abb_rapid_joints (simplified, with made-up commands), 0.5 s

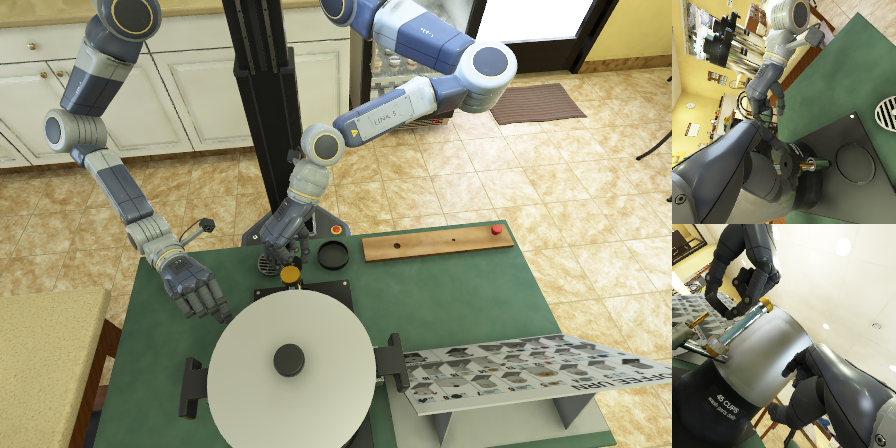R joints 63 43 -108 80 27 19 5, 570 -81 186, 68 41 -61, 40 50 77, 27, tips 15 18 124, 15 76 125, 6 43 74, -10 40 66, -22 39 60. L joints 40 75 -107 108 38 -45 12, 482 52 212, 39 16 -91, -39 92 0, 19, tips 15 -24 124, 15 -70 125, 7 -45 65, -10 -42 58, -21 -41 52. Torso joints 649. Base. Camera 830 113 807, -59 4 -81, 10 100 -2
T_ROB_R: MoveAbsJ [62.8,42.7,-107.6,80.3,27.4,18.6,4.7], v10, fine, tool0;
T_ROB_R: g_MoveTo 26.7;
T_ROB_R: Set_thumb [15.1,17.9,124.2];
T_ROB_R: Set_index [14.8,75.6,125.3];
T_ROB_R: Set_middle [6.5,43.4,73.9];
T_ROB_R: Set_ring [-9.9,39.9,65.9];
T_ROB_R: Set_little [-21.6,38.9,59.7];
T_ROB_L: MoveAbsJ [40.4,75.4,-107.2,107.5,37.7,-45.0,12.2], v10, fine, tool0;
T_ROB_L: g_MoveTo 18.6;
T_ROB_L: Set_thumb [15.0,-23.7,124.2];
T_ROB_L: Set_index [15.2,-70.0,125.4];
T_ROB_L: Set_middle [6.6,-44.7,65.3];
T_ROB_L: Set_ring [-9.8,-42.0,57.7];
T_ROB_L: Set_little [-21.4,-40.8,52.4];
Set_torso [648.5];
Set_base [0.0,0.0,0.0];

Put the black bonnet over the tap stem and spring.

T_ROB_R: g_MoveTo 26.5;
T_ROB_R: Set_thumb [14.9,17.4,124.2];
T_ROB_R: Set_index [14.6,76.0,125.2];
T_ROB_R: Set_middle [6.5,43.4,73.2];
T_ROB_R: Set_ring [-10.0,39.9,65.7];
T_ROB_R: Set_little [-21.7,39.7,58.9];
T_ROB_L: MoveAbsJ [40.8,74.5,-107.8,106.9,36.7,-44.3,12.1], v10, fine, tool0;
T_ROB_L: g_MoveTo 3.6;
T_ROB_L: Set_thumb [15.4,-29.1,123.2];
T_ROB_L: Set_index [16.0,-64.5,124.4];
T_ROB_L: Set_middle [6.6,-44.8,65.4];
T_ROB_L: Set_ring [-9.9,-41.7,58.3];
T_ROB_L: Set_little [-20.9,-40.8,52.6];
